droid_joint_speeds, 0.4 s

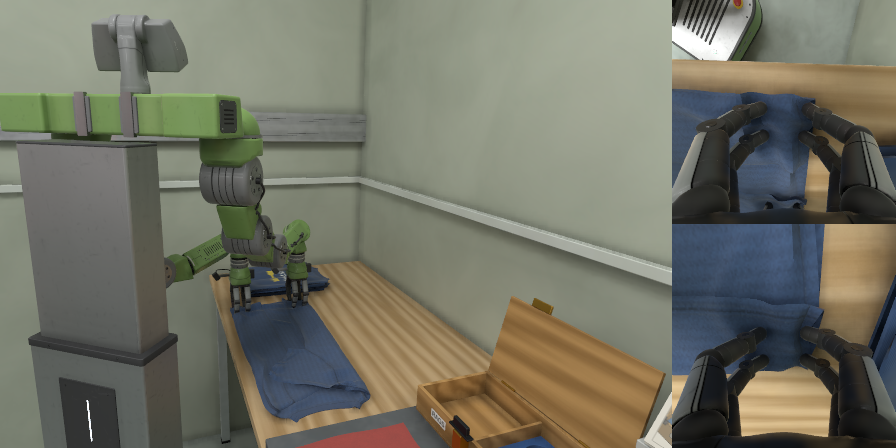R joints -6 30 19 44 143 113 112, 622 -143 18, 1 0 -100, 80 60 0, 36, tips 19 -26 146, 18 26 146, -18 27 146, -18 -27 146. L joints -24 14 13 78 131 133 11, 499 15 18, 0 0 -100, 80 60 0, 38, tips 19 27 146, 18 -27 147, -18 -25 146, -18 26 146. Torso joints 733. Base. Camera -827 -699 650, 94 27 -22, 28 -96 2

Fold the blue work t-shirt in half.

[0.00, 0.01, -0.01, -0.01, 0.00, 0.00, 0.00, 1.00, 0.000, 0.056, -0.019, 0.000, -0.077, -0.028, 0.000, -0.074, -0.027, 0.000, 0.075, -0.027, 0.01, 0.01, -0.01, -0.01, 0.01, -0.01, 0.00, 1.00, 0.000, -0.051, -0.016, 0.000, 0.076, -0.029, 0.000, 0.081, -0.030, 0.000, -0.076, -0.027, 0.000, 0.000, 0.000, 0.000]
